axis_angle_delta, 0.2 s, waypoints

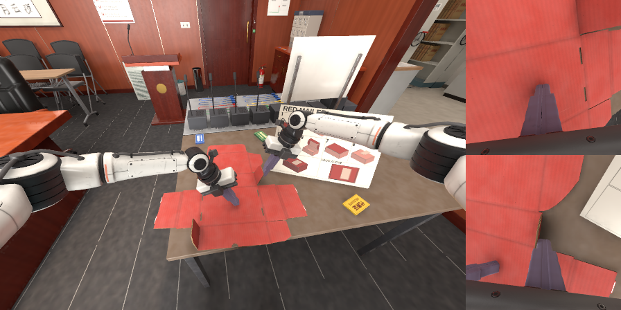R 576 -169 59, 0 33 -94, 1 -94 -33, 0. L 474 -39 16, -1 -45 -89, -4 -89 45, 0. Base. Head -4 42. Camera 151 -5 552, 74 -5 -67, -7 -100 0

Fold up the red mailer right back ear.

right position: 0.1 2.9 0.0; rotation: -1.00 0.07 0.00 4.5; gripper: 0.0
left position: -0.1 0.1 -1.2; rotation: 0.86 0.51 -0.08 0.6; gripper: 0.5
base: 0.0 0.0 0.0
